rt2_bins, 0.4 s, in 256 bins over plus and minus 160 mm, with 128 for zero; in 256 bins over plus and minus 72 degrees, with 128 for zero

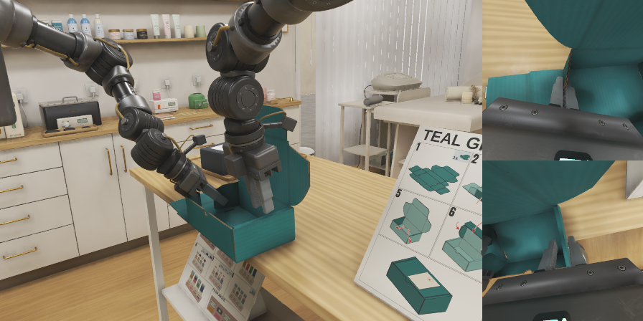R 500 -104 994, 23 0 -97, 0 -100 -1, 23. L 539 121 923, 69 -24 -68, -34 -94 -1, 2. Base. Camera 111 -651 1271, 52 81 -28, 84 -55 -5

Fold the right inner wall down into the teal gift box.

0 133 129 114 128 130 128 254 128 128 128 128 128 128 255 128 128 128
